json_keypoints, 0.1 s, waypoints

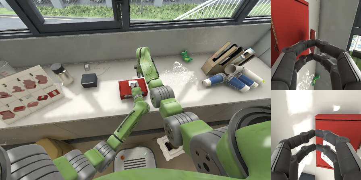R 697 -125 144, 21 1 -98, -98 -5 -21, 0, tips 18 -7 142, 18 4 144, -18 5 143, -18 -6 143. L 589 -58 151, 93 8 -35, 34 3 94, 0, tips 19 2 145, 18 -7 145, -18 -10 144, -18 0 143. Base. Head -7 56. Camera 104 -9 812, 55 -7 -83, -13 -99 0
{"right": {"points": [672.0, -126.0, 261.9, 706.6, -124.5, 146.6, 687.1, -125.6, 142.4], "thumb": [18.4, -7.0, 142.2], "index": [18.4, 3.9, 143.6], "middle": [-18.4, 4.7, 142.7], "ring": [-18.4, -6.1, 142.7]}, "left": {"points": [476.4, -68.4, 192.5, 592.0, -57.9, 160.4, 585.1, -58.5, 141.7], "thumb": [18.6, 2.3, 145.0], "index": [18.4, -6.9, 145.0], "middle": [-18.4, -10.1, 144.1], "ring": [-18.4, -0.4, 143.3]}, "base": [0.0, 0.0, 0.000], "head": [-0.126, 0.979]}

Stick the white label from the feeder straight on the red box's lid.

{"right": {"points": [672.0, -126.1, 261.9, 707.7, -124.6, 146.8, 686.0, -125.7, 142.2], "thumb": [18.4, -10.6, 144.2], "index": [18.4, 7.7, 145.5], "middle": [-18.4, 8.8, 144.7], "ring": [-18.4, -10.1, 144.7]}, "left": {"points": [475.8, -76.1, 199.5, 590.4, -58.0, 167.3, 583.6, -59.0, 148.6], "thumb": [18.7, -28.8, 121.6], "index": [18.4, 38.0, 105.0], "middle": [-18.4, 25.9, 120.1], "ring": [-18.4, -35.4, 114.3]}, "head": [-0.137, 0.979]}
